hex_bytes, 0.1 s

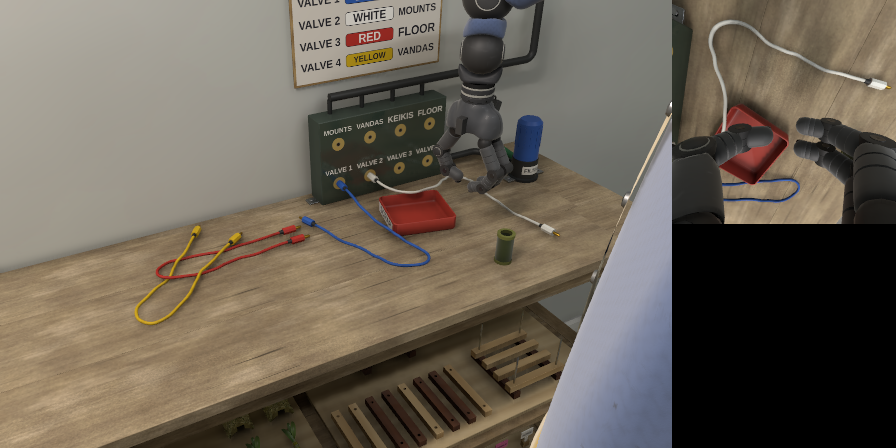R 245 569 1086, -1 100 2, 70 3 -71, 25, tips 0 -24 159, 15 23 160, -15 23 160. Camera 650, -1 52 86, 100 3 0

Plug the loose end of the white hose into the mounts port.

83F8D98057EE7EE5DED66800800800800800800800800800
